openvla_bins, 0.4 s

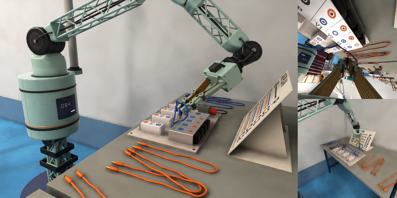R 141 34 820, -76 64 -11, 36 28 -89, 11. Base. Camera 1208, 0 -96 -29

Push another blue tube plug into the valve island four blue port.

130 145 133 126 128 128 0 128 128 128
